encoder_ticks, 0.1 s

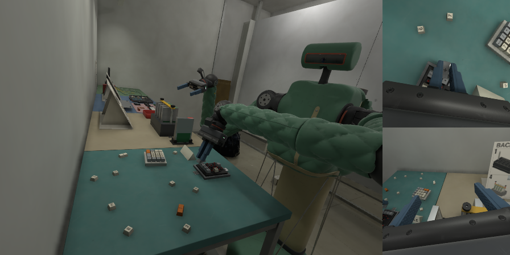R joints 13 40 33 144 -124 91 6, 564 -468 295, 93 13 -35, 18 -98 12, 110. L joints 91 22 -93 117 -116 93 104, 675 -78 81, 43 7 -90, 15 -99 0, 14. Torso joints 598. Base. Camera 1094 442 391, -54 -80 -28, -84 51 15
2201,2503,2422,3691,635,3081,2121,110,3080,2298,984,3382,725,3108,3230,14,598,0,0,2048

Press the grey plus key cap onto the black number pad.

2201,2503,2421,3691,634,3081,2121,110,3079,2287,974,3432,711,3075,3174,11,598,0,0,2048
